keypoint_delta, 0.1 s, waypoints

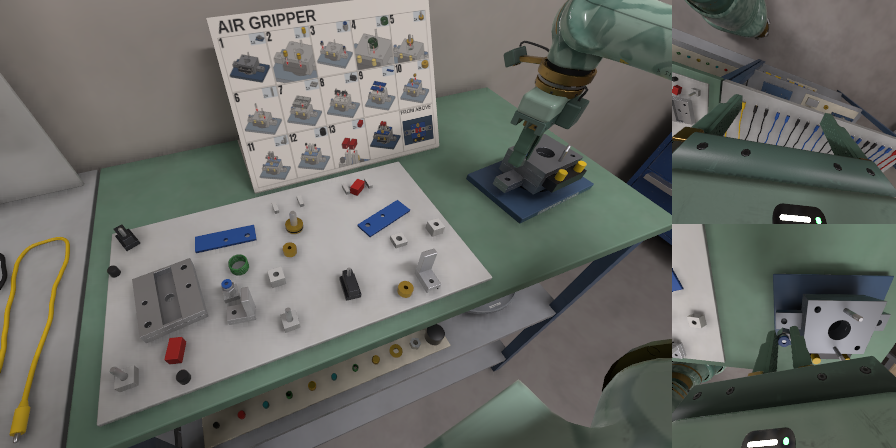R 318 349 464, -1 100 0, 74 1 67, 18. L -446 187 -119, 0 100 0, -88 0 -48, 110. Base. Head -29 49. Camera 1310, 0 75 66, 100 0 0

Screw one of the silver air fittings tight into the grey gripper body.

R499504500514500512487500488 L500500500 B500500500 E501500
